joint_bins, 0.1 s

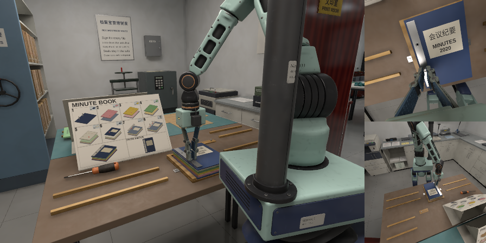R joints 8 29 45 131 -39 33 -128, 333 185 74, 0 0 -100, 26 -97 0, 9. Torso joints 404. Base. Camera -381 355 411, 95 -18 -27, -20 -98 -3

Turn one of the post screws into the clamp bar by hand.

120 125 118 128 137 125 160 0 128 128 128 128
